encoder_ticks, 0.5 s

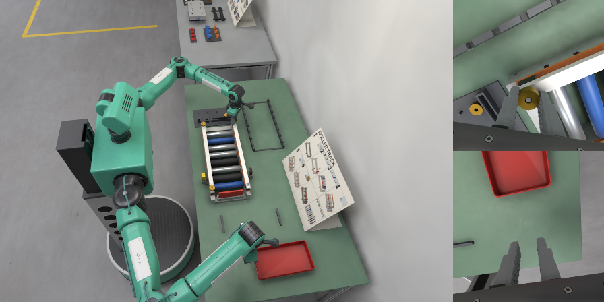R joints 93 80 -83 109 -86 99 -149, 489 -478 190, 0 0 -100, -2 -100 0, 22. L joints 88 54 -89 99 88 -89 8, 600 312 105, 0 0 -100, -60 -80 0, 25. Torso joints 610. Base. Camera 312 -827 1350, 13 59 -80, 98 -18 3
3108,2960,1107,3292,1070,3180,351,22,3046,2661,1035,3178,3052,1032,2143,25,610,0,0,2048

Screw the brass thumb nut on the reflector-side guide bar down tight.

3114,2960,1104,3291,1072,3182,351,22,3037,2659,1050,3175,3053,1021,1417,0,608,0,0,2048
